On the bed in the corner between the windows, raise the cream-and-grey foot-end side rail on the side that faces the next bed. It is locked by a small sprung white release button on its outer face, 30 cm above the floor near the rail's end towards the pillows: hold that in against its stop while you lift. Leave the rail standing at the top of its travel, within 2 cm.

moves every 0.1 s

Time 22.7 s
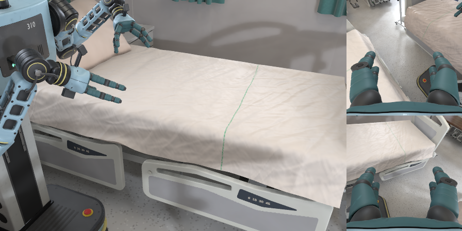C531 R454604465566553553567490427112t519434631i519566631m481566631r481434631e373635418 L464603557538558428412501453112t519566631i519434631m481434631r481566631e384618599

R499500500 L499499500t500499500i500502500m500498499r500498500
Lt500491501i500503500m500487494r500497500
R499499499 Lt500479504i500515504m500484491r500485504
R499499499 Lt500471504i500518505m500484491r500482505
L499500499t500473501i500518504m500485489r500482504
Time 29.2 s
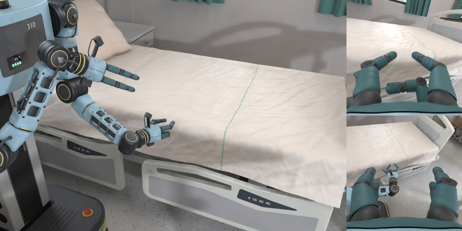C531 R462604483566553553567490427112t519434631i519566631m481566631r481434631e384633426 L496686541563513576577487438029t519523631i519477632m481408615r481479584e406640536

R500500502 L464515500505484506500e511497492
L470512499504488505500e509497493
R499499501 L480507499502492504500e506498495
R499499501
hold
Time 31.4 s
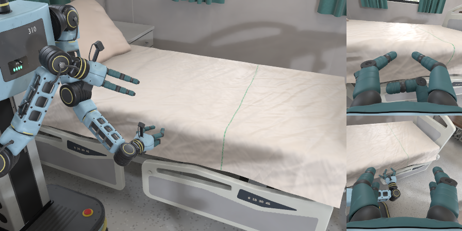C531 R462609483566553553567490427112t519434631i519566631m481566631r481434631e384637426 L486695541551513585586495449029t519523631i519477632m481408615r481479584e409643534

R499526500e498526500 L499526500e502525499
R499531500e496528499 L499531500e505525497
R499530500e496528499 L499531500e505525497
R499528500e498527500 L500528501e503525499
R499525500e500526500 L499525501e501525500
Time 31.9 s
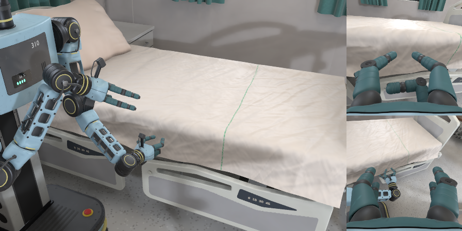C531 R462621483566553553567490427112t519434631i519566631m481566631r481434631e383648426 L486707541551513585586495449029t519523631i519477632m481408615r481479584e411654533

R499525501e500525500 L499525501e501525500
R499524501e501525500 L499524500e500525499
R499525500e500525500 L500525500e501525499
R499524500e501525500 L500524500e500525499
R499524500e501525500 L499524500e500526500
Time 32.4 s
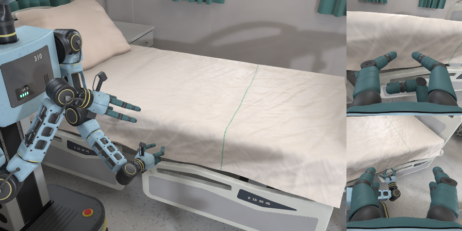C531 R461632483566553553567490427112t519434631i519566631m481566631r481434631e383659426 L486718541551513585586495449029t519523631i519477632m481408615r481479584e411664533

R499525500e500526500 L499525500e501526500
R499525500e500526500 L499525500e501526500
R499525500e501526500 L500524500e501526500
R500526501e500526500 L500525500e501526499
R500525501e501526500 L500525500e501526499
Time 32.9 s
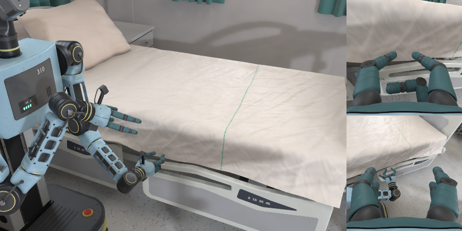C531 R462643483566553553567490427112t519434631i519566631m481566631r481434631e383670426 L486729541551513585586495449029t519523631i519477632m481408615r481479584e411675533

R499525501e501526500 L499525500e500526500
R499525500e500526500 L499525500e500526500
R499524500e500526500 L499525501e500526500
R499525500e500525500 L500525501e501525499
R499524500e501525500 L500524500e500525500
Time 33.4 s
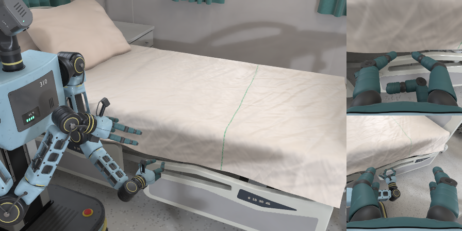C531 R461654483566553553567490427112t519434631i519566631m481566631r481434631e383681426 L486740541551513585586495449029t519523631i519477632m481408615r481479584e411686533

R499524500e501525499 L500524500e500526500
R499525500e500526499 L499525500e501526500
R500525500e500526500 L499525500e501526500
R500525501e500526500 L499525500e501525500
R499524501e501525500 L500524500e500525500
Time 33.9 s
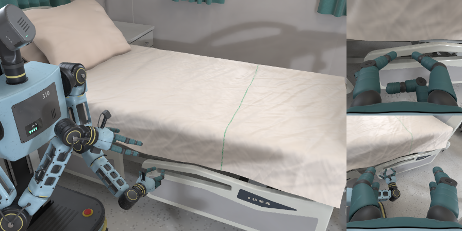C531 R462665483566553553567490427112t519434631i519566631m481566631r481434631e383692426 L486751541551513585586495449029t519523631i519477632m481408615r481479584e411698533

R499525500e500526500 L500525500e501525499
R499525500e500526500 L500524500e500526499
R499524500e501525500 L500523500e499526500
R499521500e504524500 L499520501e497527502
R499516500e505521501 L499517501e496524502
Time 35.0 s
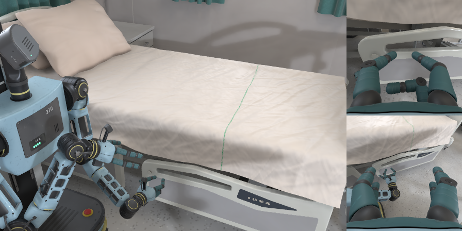C531 R462677483566553553567490427112t519434631i519566631m481566631r481434631e385707427 L486763541551513585586495449029t519523631i519477632m481408615r481479584e409713534

L510507521
L515512531
L517515536500500499500
L516511535
L514506531
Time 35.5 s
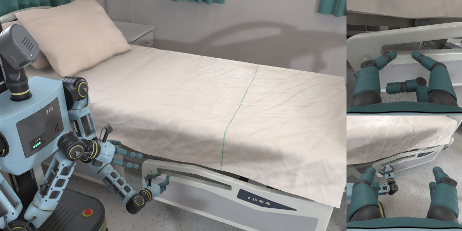C531 R462677483566553553567490427112t519434631i519566631m481566631r481434631e385707427 L492768553551513585586494449029t519523631i519477632m481408615r481479584e414713538

L512502525
L510500521
L509500516
L508499513m500500499
L507500512m500501500
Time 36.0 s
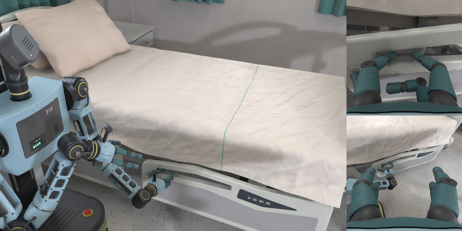C531 R462677483566553553567490427112t519434631i519566631m481566631r481434631e385707426 L497768560550514586587493451029t519523631i519477632m481403610r481479584e417713541

R499500501 L505500511m500503503
L504500511m500505505
Lm500508508
Lm500510510
Lm500512512
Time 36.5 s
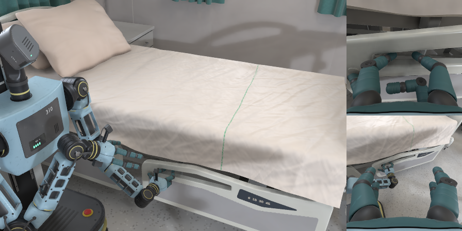C531 R462678483566553553567490427112t519434631i519566631m481566631r481434631e385707426 L498768561547514587588493454029t519523631i519477632m481401608r481479584e419712540

L502500507m500514513
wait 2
R499499501
R499496501 L501497508e494500512
R499492501e500493500 L501493508e494496512
R499488500e500488500 L502488508e494491512
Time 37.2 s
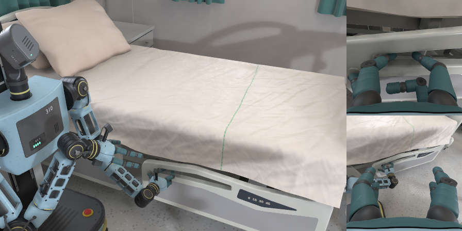C531 R462677483566553553567490427112t519434631i519566631m481566631r481434631e385706427 L497768561547515587589492454029t519523631i519477632m481402609r481479584e419712541

R499484500e499484500 L502483508e494487510
R499479500e499480500 L503478507i500500499e494482510
R498475500e500476500 L503469507e493478510
R497470499e501473500 L503463507i500499499e491477511
R497467499e503471500 L503459507i500498499e489477512
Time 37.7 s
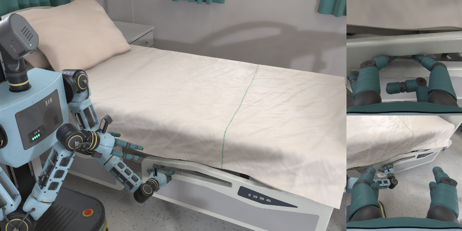C531 R462668483566553553567490427112t519434631i519566631m481566631r481434631e385697427 L497761561547516587588490454028t519523631i519478631m481401608r481479584e419703541

R498467499e504471500 L503459507t500500499e489477512
R498470500e502472500 L503461507i500497500e491476511
R498471500e500473500 L503463507e493476510
R497472499e499474500 L503464506e494476510
R497472499e500474500 L503464506e493476510
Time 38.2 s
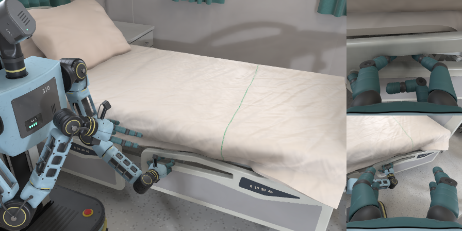C531 R462655483566553553567490427112t519434631i519566631m481566631r481434631e386685427 L497748561547516587588490454029t518522630i519478630m481401608r481479584e417692541

R497474499e499475500 L503465506e494476510
R498474500e499474500 L503465507e494476510
R497506499e487497498 L499505500500500500500e518486492
R497514499e495512499 Le508507496
Re505520501 Le494524503
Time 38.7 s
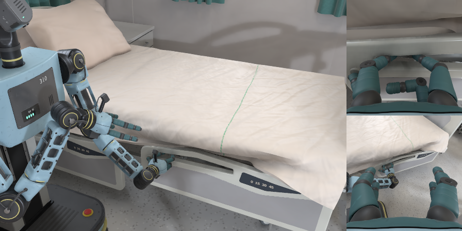C531 R461651483566553553567490427112t519434631i519566631m481566631r481434631e383679426 L497744561545517588589488457028t518523630i519479630m481402609r481479584e422684539

Lt500499501i500498501m500508507
Lt501498502i500497502m500510509
R497497499 L500490501i500495502m500513511
R498499499 Lt501497501i500494502m500514512
Lt501497499i500492500m500514512
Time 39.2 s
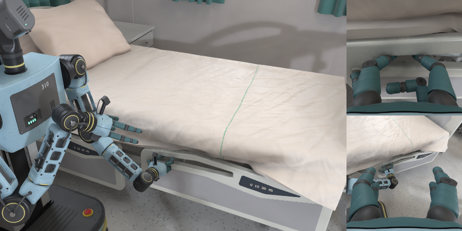C531 R462652483566553553567490427112t519434631i519566631m481566631r481434631e386682427 L497747561545518587589489456028t519523633i519479632m481404611r481479584e418689541

L501491502t500497498i500491499m500514512
hold
L500491501
hold
hold
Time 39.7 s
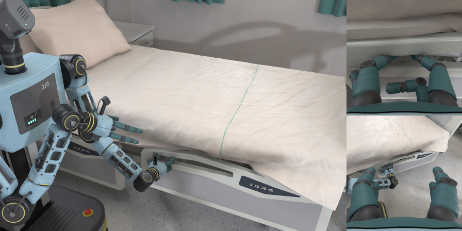C531 R462652483566553553567490427112t519434631i519566631m481566631r481434631e386682427 L497747561546518587589489456027t519521631i519478631m481403610r481479584e418689541

hold
hold
hold
hold
L500491501
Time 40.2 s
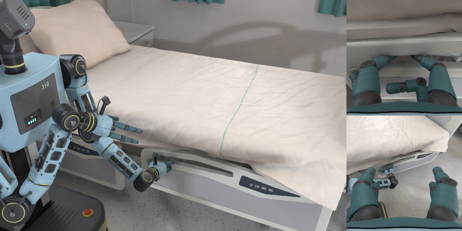C531 R462652483566553553567490427112t519434631i519566631m481566631r481434631e386682427 L497747561546518587589489456027t519521631i519478631m481403610r481479584e418689541

hold
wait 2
L500490501504503500500
L501490502506504501500
L502489502507505501500
L502488503508505502500t500502500i500500501m500507506
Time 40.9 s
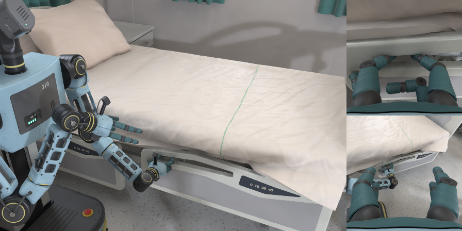C531 R462652483566553553567490427112t519434631i519566631m481566631r481434631e386682427 L497747561547517587588490454028t519520631i519477631m481403610r481479584e418689541

L502488503507505502500t500504500m500510509
L503489504507505502500t500506500i500502500m500512511
L503490504506505502500t500502500i500503499m500514512
Lt500499500i500503498
Li500503497
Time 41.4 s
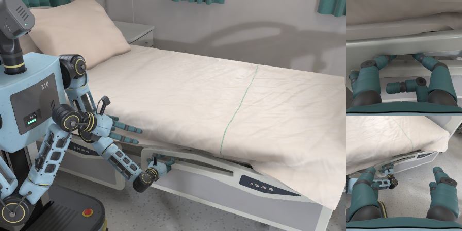C531 R462652483566553553567490427112t519434631i519566631m481566631r481434631e386682427 L497746561547515587588492453031t519524631i519477632m481403610r481479584e418689541

hold
hold
R497497499 L503490504
R497494499e500495499 L503487504e495498508
R498490499e500490499 L503482504e495493508
R498484499e499485499 L503476504e496486508
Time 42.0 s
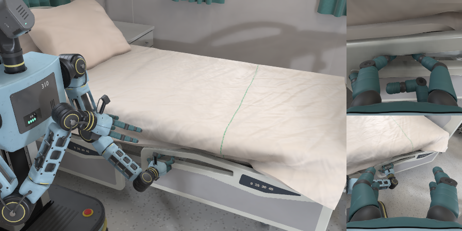C531 R462650483566553553567490427112t519434631i519566631m481566631r481434631e386681427 L497745561547515587588492454030t519523631i519477631m481402610r481479584e418688541

R498479499e499479500 L503471504e495481508
R497474499e501475500 L503465504e494478509
R497469499e503473501 L503460504e491477510
R497467499e504472501 L503458504e490477510
R497468499e504472501 L503459504e491477510
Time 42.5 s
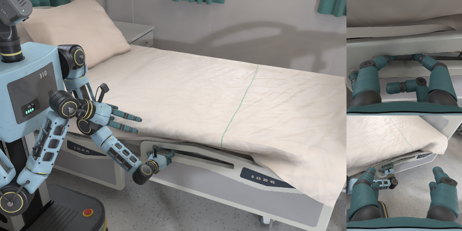C531 R462640483566553553567490427112t519434631i519566631m481566631r481434631e387671427 L497734561547515587588492454030t519523631i519477631m481402610r481479584e417678541

R497471499e502473500 L503461504e493477509
R498474499e500474500 L503464504e495476508
R498474499e500474500 L503465504e496476508
R498473499e500474500 L503464504e495476508
R497473499e500474500 L503464504e495476508
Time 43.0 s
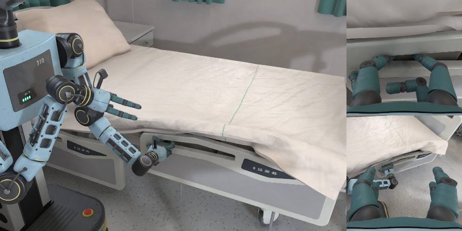C531 R462628483566553553567490427112t519434631i519566631m481566631r481434631e388659427 L497722561547515587588491454030t519523631i519477631m481402610r481479584e417667541

R497474499e499474500 L503465504e496476508
R497473499e500474500 L503464504e495476508
R497473500e500474500 L503464504e496476508
R497472500e501473500 L503463504e495476508
R497473500e500474500 L503464504e496476508
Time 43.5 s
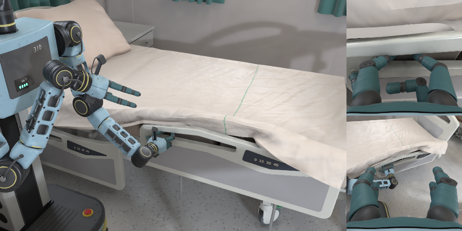C531 R462617483566553553567490427112t519434631i519566631m481566631r481434631e388648427 L497711561547515587588491454030t519523631i519477631m481402610r481479584e417656541

R497474499e499474500 L503465504e496476508
R497473499e500474500 L503464504e495476508
R497473499e500474500 L503464504e495476508
R497473499e500474499 L502465504e496476508
R497472499e501474500 L502464504e495476508
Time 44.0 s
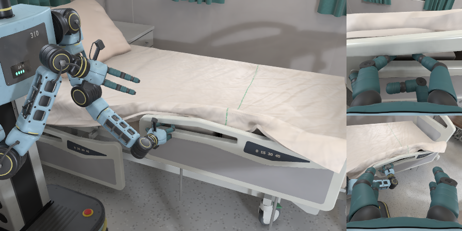C531 R462606483566553553567490427112t519434631i519566631m481566631r481434631e388637427 L497700561547515587588492454030t519523631i519477631m481402610r481479584e417645541

R497473499e500474500 L503464504e495476508
R497473499e501474500 L503463504e495476508
R497473500e500474500 L503464504e496476508
R497473500e500474500 L502464504e496476508
R497473499e500474500 L502465504e496475508
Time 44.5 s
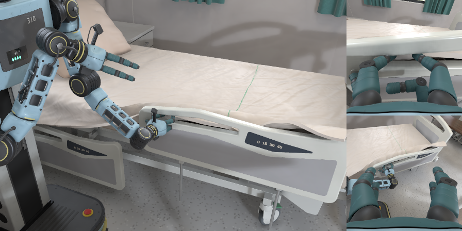C531 R462595483566553553567490427112t519434631i519566631m481566631r481434631e388626427 L497689561547515587588492454030t519523631i519477631m481402610r481479584e417634541

R497474499e499474499 L503466504e497475508
R497477499e497475499 L503468504e499475506
R497481500e495478499 L503472504e501476505
R497486499e496484499 L503478504e500483506
L502484504e498492507
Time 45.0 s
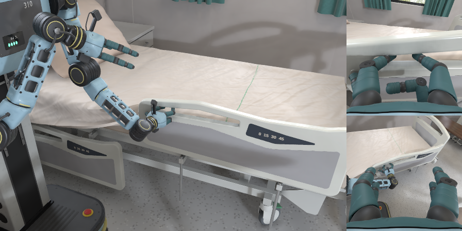C531 R462586483566553553567490427112t519434631i519566631m481566631r481434631e386616427 L497680561547515587588492454030t519523631i519477631m481402610r481479584e418623541

hold
hold
R497498500
hold
hold
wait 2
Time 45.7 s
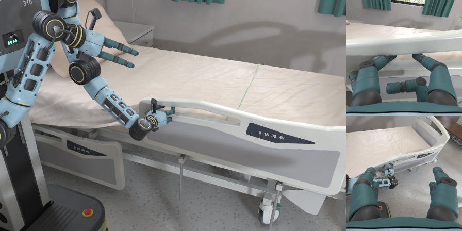C531 R462585483566553553567490427112t519434631i519566631m481566631r481434631e386616427 L497679561547515587588492454030t519523631i519477631m481402610r481479584e418622541

hold
hold
L503489504
L503486504
L503482504
L502478504
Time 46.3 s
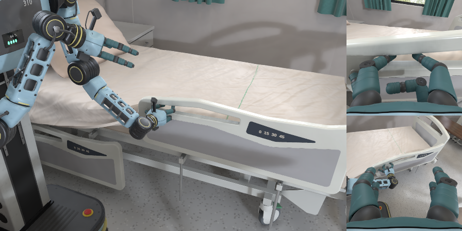C531 R462585483566553553567490427112t519434631i519566631m481566631r481434631e386616427 L497677561547515587588492454030t519523631i519477631m481402610r481479584e417623541

L502472504
L502467504
L502467504
L502470504
L503476504505503502500
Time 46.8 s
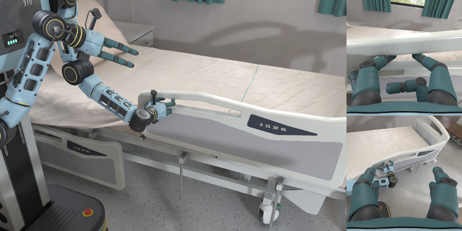C531 R462585483566553553567490427112t519434631i519566631m481566631r481434631e386616427 L497669561547515587588492454030t519523631i519477631m481402610r481479584e411624544

L504480504505498502500
L504485503505493502500
L505487502504488503500
L505489501503486503500t500499500i500500502m500509508
L504490500502487502500m500512510
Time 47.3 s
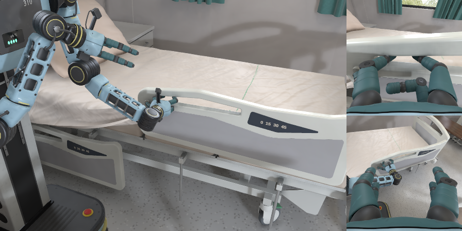C531 R462585483566553553567490427112t519434631i519566631m481566631r481434631e386616427 L498667562531515594595494470031t519523631i519476631m481408615r481479584e418622539

L502492500502492502500i500502502m500512509
L501495500502496501500i500504501m500509507
L500499500i500506500m500502502
L500502500i500508498m500495496
L500504500i500508497m500491493
